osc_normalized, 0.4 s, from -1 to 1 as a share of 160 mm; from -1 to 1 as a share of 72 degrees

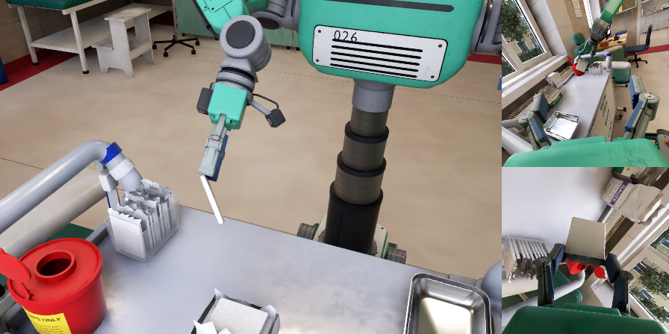R 637 -159 1058, 69 0 -73, 69 32 65, 68. L 391 270 1157, 45 -89 -7, -89 -44 -7, 116. Base. Camera 1132 122 1443, -77 -32 -55, -39 92 0

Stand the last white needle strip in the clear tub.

[0.061, -0.428, 0.068, -0.311, 0.040, 0.348, 0.00, 0.000, 0.000, 0.000, 0.000, 0.000, 0.000, -1.00, 0.000, 0.000, 0.000]
